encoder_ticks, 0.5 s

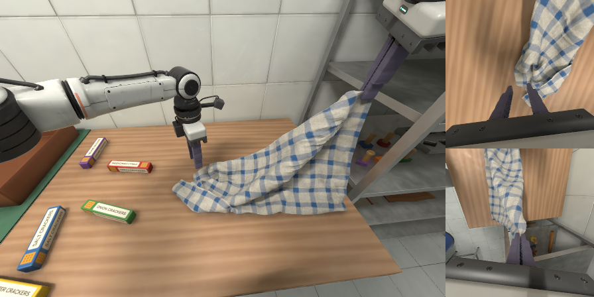R joints 132 55 -102 94 98 -109 -41, 469 -365 341, 20 -20 -96, 95 -20 24, 2. L joints 96 10 -101 67 100 -84 -14, 542 41 91, 0 0 -100, -94 -34 0, 39. Torso joints 344. Base. Head -6 43. Camera 152 -9 499, 73 -8 -68, -11 -99 0
3547,2674,890,3122,3167,809,1576,2,3146,2161,899,2809,3182,1097,1887,39,344,0,0,2048,1979,2537

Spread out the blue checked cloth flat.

3548,2674,890,3123,3167,810,1577,0,3135,2216,911,2884,3156,1100,1691,37,344,0,0,2048,1979,2537
